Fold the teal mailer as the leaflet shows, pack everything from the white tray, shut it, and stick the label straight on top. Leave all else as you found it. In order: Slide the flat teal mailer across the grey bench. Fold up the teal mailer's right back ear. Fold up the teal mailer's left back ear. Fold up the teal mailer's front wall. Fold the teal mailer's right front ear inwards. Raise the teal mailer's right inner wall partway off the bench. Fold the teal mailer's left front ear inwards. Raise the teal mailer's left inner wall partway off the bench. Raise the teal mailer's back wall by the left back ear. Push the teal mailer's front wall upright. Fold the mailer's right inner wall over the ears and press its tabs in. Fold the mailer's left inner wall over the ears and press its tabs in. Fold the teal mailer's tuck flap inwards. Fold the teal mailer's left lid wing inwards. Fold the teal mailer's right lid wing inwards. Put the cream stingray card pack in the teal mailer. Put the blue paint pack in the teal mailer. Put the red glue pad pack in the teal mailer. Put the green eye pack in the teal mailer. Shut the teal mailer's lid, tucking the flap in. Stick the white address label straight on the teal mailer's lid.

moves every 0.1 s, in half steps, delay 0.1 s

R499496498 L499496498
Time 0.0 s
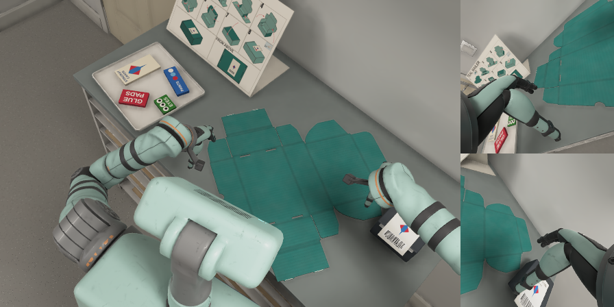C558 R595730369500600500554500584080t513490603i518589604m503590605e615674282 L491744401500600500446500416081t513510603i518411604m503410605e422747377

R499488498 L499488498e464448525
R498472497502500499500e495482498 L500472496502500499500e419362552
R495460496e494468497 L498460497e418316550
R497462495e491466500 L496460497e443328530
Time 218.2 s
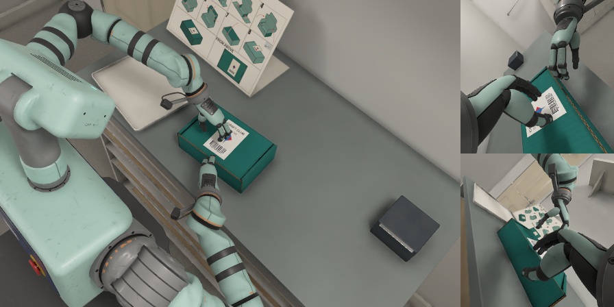C558 R498758392504585553507447585040t513513604i518566605m503566605e522742283 L497748420501600500415500552040t513487605i518435605m504435605e414691461

R581450483 L439486580498484501500
R581448483 L436486579498482501500
R560458485 L437486578501482502500
R526480492 L437488578501484502500
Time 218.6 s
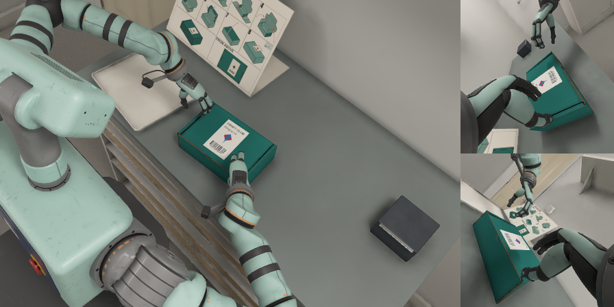C558 R515747389504585553507447585040t513513604i518566605m503566605e535724276 L484745438500600499408501540040t513487605i518435605m504435605e395686464

L452490560500488500500
R498498501 L478494528500494500500
hold
hold
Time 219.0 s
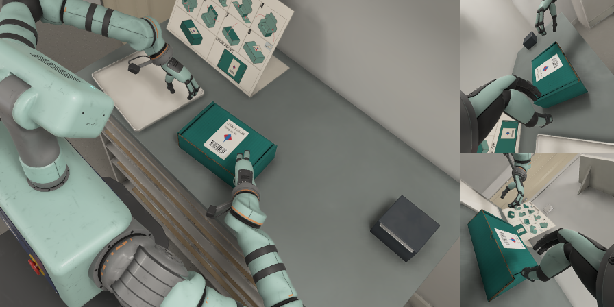C558 R517746389504585553507447585040t513513604i518566605m503566605e537720275 L476743449501600499406501533040t513487605i518435605m504435605e384683463

hold
hold
hold
R496498498
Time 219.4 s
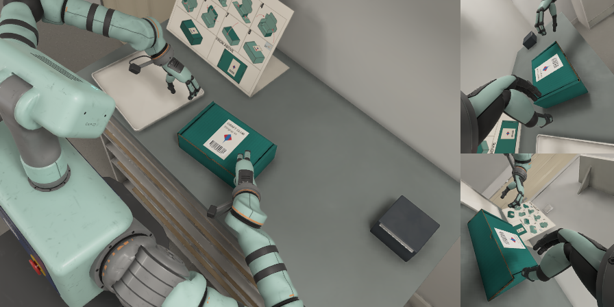C558 R517746389504585553507447585040t513513604i518566605m503566605e537720275 L476744448500600500406500533040t513487605i518435605m504435605e384683463

R496498498
hold
hold
hold
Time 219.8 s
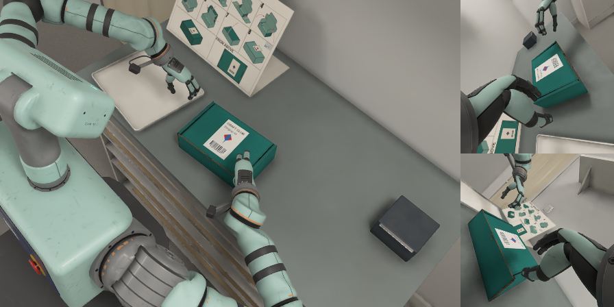C558 R517746388504585553507447585040t513513604i518566605m503566605e537721275 L476744449500600500406500533040t513487605i518435605m504435605e384683463

hold
hold
hold
hold
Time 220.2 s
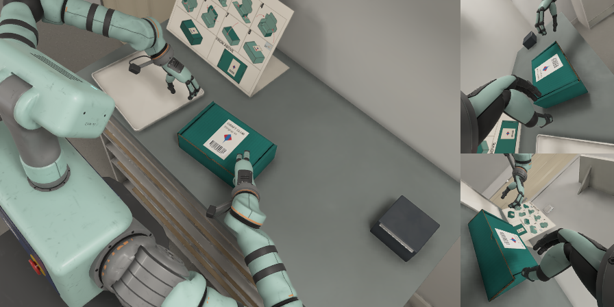C558 R517746388504585553507447585040t513513604i518566605m503566605e537721275 L476744448500600500406500533040t513487605i518435605m504435605e384683463

done
